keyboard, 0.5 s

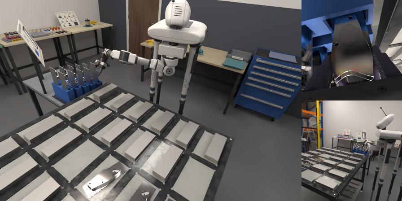R -476 736 1436, -40 71 -58, 83 1 -56, 68. Base. Camera 820, 4 58 81, 100 -6 0

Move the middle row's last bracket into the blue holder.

> d2 f39 w2 x10
